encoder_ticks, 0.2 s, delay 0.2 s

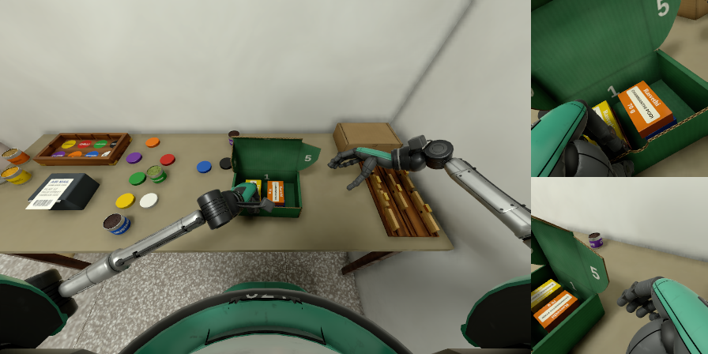R joints 11 59 -15 98 107 -57 -6, 443 -235 912, -27 66 -71, 93 35 -2, 80, tips 15 -1 124, 21 94 125, 4 95 125, -13 95 122, -26 92 108. L joints 18 39 -54 127 8 -69 65, 370 26 840, -1 -26 -97, -100 9 -1, 0, tips 16 -35 124, 20 -47 125, 5 -48 123, -13 -47 122, -27 -49 110. Torso joints 299. Base. Head 0 49. Camera 107 0 1346, 60 0 -80, 0 -100 0
2178,2719,1874,3159,3262,1396,1984,80,15,-1,124,21,94,125,4,95,125,-13,95,122,-26,92,108,2255,2487,1439,3489,2145,1262,2791,0,16,-35,124,20,-47,125,5,-48,123,-13,-47,122,-27,-49,110,299,0,0,2048,2048,2605

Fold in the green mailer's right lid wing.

2264,2646,1792,3153,3157,1440,2072,80,15,0,124,21,94,125,4,95,125,-13,94,122,-27,95,107,2247,2488,1433,3481,2135,1267,2794,0,18,-59,113,19,-32,117,5,-45,121,-12,-43,119,-27,-49,110,299,0,0,2048,2046,2605
